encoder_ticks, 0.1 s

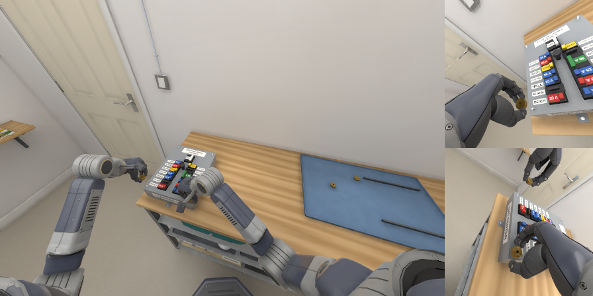R joints -23 27 -21 89 13 -77 -5, 439 120 82, 0 0 -100, 63 77 0, 36, tips 15 21 124, 24 72 125, 6 72 125, -10 41 66, -21 40 59. L joints 63 40 -56 101 34 -83 6, 515 325 144, 0 0 -100, -100 1 0, 17, tips 13 -31 124, 24 -63 125, 5 -63 125, -10 -43 56, -22 -42 51. Torso joints 655. Base. Head -3 43. Camera 116 -2 672, 73 -4 -68, -5 -100 0
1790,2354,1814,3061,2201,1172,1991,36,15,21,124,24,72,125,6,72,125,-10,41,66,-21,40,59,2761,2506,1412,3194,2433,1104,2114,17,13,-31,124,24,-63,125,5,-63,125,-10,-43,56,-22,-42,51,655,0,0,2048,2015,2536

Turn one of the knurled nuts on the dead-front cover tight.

1790,2354,1814,3061,2201,1172,1991,35,15,21,124,24,72,125,6,72,125,-10,41,65,-21,39,60,2760,2506,1412,3194,2433,1104,2114,2,15,-42,121,23,-56,123,6,-58,124,-10,-42,56,-22,-42,51,655,0,0,2048,2015,2536
